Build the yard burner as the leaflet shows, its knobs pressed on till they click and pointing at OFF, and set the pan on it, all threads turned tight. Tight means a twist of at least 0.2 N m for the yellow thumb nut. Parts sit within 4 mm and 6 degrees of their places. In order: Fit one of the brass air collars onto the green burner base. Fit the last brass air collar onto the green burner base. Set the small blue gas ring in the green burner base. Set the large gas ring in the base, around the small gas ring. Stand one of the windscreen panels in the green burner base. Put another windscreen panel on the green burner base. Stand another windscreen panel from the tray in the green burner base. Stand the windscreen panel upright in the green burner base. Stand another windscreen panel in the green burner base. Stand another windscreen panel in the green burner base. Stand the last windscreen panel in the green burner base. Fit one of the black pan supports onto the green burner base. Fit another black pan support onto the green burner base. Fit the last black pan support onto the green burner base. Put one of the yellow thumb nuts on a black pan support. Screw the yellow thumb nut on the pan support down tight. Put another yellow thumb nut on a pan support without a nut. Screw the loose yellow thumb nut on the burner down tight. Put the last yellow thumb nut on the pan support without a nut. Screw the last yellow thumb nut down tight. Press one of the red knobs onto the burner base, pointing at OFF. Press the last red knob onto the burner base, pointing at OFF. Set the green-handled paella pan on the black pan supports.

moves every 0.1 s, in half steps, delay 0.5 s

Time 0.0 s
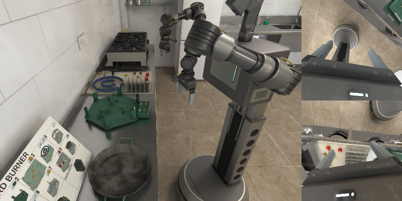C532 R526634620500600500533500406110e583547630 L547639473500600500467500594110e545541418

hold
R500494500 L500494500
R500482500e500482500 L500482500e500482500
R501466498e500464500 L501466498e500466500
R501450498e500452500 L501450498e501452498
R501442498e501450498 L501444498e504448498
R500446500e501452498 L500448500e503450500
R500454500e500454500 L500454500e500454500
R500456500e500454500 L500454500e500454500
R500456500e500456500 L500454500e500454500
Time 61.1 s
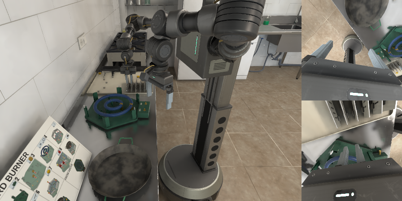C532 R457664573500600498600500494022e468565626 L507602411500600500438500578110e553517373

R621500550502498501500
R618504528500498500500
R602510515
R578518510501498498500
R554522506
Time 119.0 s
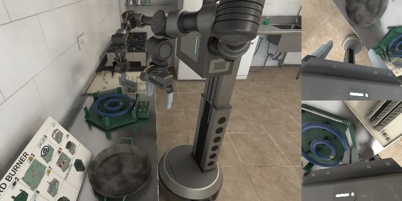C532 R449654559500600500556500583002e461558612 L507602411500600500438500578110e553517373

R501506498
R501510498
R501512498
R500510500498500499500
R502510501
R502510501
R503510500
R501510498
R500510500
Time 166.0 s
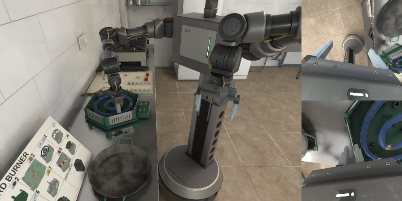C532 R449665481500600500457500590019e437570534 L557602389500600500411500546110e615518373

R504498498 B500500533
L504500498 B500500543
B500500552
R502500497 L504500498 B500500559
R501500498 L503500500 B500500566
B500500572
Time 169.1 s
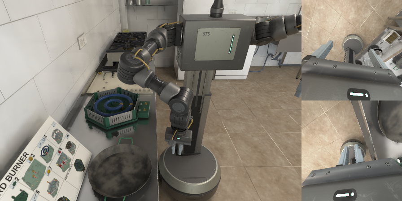C532 R529666403500600501403500523019e480570427 L668602430500600501408500460110e716518465

B442500500
B449500500
B458500500
B468500500
B480500500
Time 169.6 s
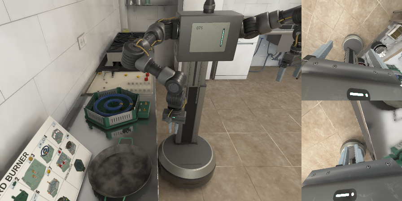C532 R528665437500600500403500523019e479570461 L667602464500600500408500460110e716518499

hold
B499500494
B501500484
B500500471
R496500502 L494498501 B500500460
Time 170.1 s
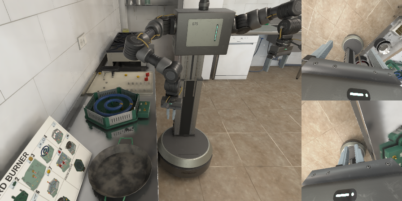C532 R527665463500600500403500523019e478570486 L666602491500600500408500460110e715518524

R495498506 B500500449
B500500441
R497502500 L497500498 B500500433
R498502499 B500500427
B500500423
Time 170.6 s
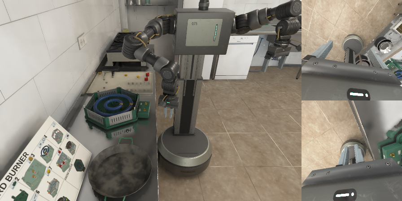C532 R522665467500600500404499527019e474570493 L662602488500600500407500464110e712518521

B500500421
B500500421
B500500421
B500500426
B500500430
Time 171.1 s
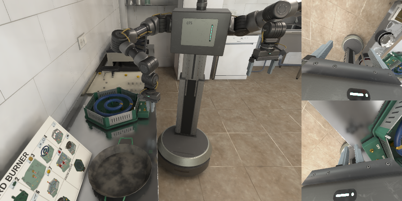C532 R495665484500600500412500548019e454570520 L636602473500600500401500485110e692518493

B500500437
B500500444
B500500455
B500500465
R502498497 L504500498 B500500477
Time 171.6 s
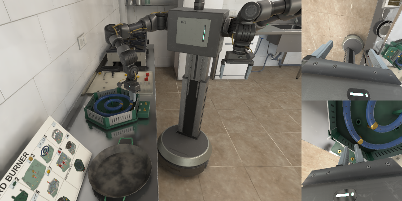C532 R467665514500600500429500571019e438570560 L599602463500600500401500514110e658518466

L506500499 B500500489
R504498495 L506500499
hold
hold
hold
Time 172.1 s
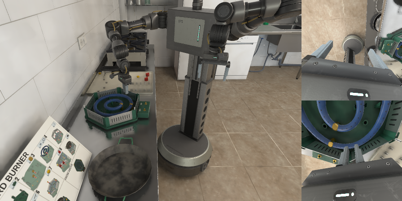C532 R454665538500600500444500583019e434570588 L573602462500600500406500533110e632518454

hold
R491492518500500500508
R481484538500502500500
R466484567500504500500
R453490590500508500500
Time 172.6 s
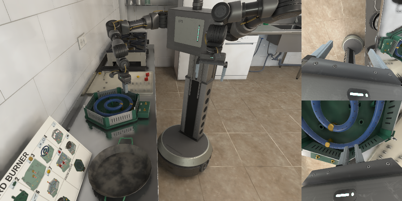C532 R453665539500600500446500584019e434570590 L572602462500600500406500535110e630518453

R440498613500512500500
R436500625500514500500
R435500630500516500500
R434500628500518500500e499486636
R434500628500520500500e508488630
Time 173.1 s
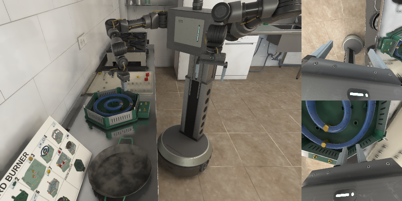C532 R450663546500600500447500585027e432568597 L572602462500600500406500535110e630518453

R434500628500520500500e516486623
R433498630500518500500e524494620
R434500628500518500500e528494608
R435500630500520500500
R433500630500522500500
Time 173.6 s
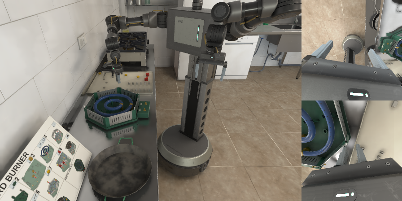C532 R434663575500600500457500590027e428567629 L571602462500600500406500535110e630518453

R434500628502524501500
R434500628502524501500
R435500627502526501500
R438500624500524500500
R444498608500520500500
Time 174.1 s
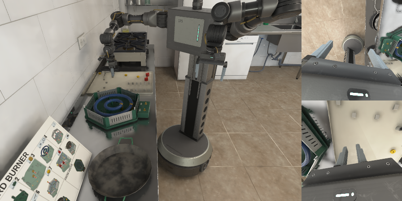C532 R417663606500600500473500596027e433564657 L571602462500600500406500535110e630517453

R452498592500514500500
R465500569502508501500
R474502550
R483504532
R487504523
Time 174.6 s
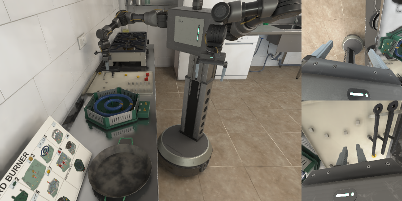C532 R401663637500600500493500600027e441564673 L571602462500600500406500535110e630518453

R493506515
R495506509
R499506504
R499504502
hold
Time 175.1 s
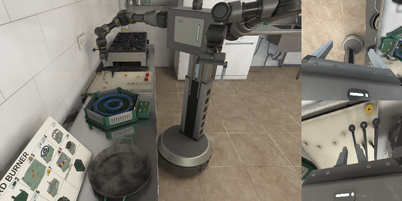C532 R392663654500600500500500600027e442565675 L571602462500600500406500535110e630517453

hold
hold
R500518500
R500536500
R502550501
